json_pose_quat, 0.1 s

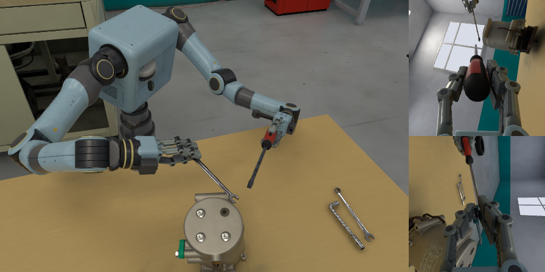R 566 -444 277, 63 72 -29, 29 13 95, 5. L 673 -177 169, 0 -96 28, -2 -28 -96, 30. Camera 851 -938 824, -35 67 -65, 88 47 1
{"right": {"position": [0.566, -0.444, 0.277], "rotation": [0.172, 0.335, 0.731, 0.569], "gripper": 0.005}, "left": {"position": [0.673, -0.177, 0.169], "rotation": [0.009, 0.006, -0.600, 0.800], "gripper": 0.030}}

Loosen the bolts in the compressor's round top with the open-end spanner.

{"right": {"position": [0.556, -0.469, 0.286], "rotation": [0.170, 0.313, 0.712, 0.605], "gripper": 0.000}, "left": {"position": [0.668, -0.151, 0.184], "rotation": [0.026, 0.029, -0.612, 0.790], "gripper": 0.001}}
